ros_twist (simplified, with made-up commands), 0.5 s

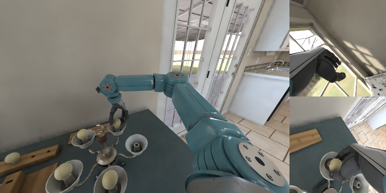R 528 -324 192, 7 42 -90, -16 -89 -43, 42, tips 15 18 124, 21 75 126, 3 74 125. L 535 472 699, 57 0 -82, -82 0 -57, 30, tips 16 -24 124, 21 -69 125, 4 -69 125. Base. Head -54 25. Camera 163 -75 538, 53 -74 -42, -81 -58 0

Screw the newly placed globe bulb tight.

right_twist: {linear: {x: 0.003, y: 0.004, z: 0.000}, angular: {x: 0.00, y: 0.00, z: 2.05}}
right_gripper: {position: 0.053}
right_thumb: {thumb_x: 0.000, thumb_y: -0.003, thumb_z: 0.000}
right_index: {index_x: 0.000, index_y: 0.004, index_z: 0.000}
right_middle: {middle_x: 0.002, middle_y: 0.004, middle_z: 0.000}
left_twist: {linear: {x: 0.000, y: 0.000, z: 0.000}, angular: {x: 0.00, y: 0.00, z: 0.00}}
left_gripper: {position: 0.030}
left_thumb: {thumb_x: 0.000, thumb_y: 0.000, thumb_z: 0.000}
left_index: {index_x: 0.000, index_y: 0.000, index_z: 0.000}
left_middle: {middle_x: 0.000, middle_y: 0.000, middle_z: 0.000}
cmd_vel: {linear: {x: 0.000, y: 0.000}, angular: {z: 0.000}}
head: {pan: 0.00, tilt: 0.00}
